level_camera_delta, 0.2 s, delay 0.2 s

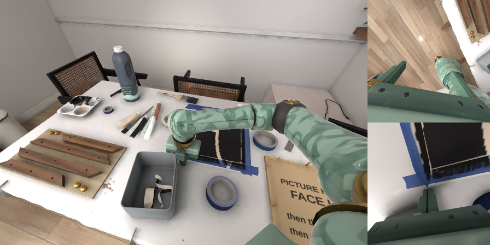R -2 509 312, 0 100 0, 97 0 -25, 2. L -510 180 -49, 0 100 0, 88 0 48, 110. Base. Head -29 44. Camera 1271, 0 69 72, 100 0 0

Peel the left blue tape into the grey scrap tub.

R500498501497500501498 L500500500 B500500500
